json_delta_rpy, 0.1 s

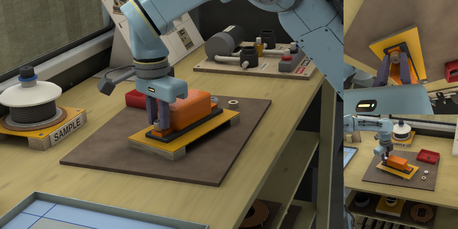R 563 -48 929, 0 0 -100, 92 -40 0, 23. Camera 97 807 1331, 42 -83 -38, -90 -43 -6

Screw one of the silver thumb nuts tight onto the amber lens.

{"arm": {"position": {"x": -0.7, "y": -1.0, "z": 0.0}, "rotation": {"roll": 0.0, "pitch": 0.0, "yaw": -5.4}, "grip": 0.24}}
